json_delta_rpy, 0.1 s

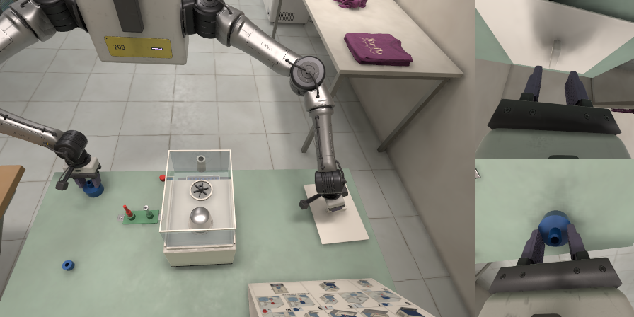R 414 -199 56, 21 0 -98, 0 -100 0, 42. L 527 676 96, -4 47 -88, -100 -6 1, 42. Base. Camera 894 244 877, -58 10 -81, 6 99 8

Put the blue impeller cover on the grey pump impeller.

{"right": {"grip": 0.02}}
